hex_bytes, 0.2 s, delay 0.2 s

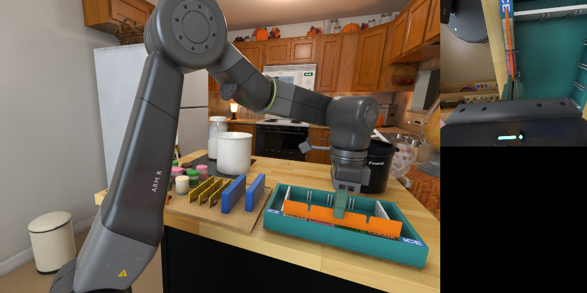R 278 251 449, 0 100 0, 40 0 92, 3. Base. Camera 337, 0 22 98, 100 -2 0

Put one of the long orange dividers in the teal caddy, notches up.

8049496E6800800800FF6800800800
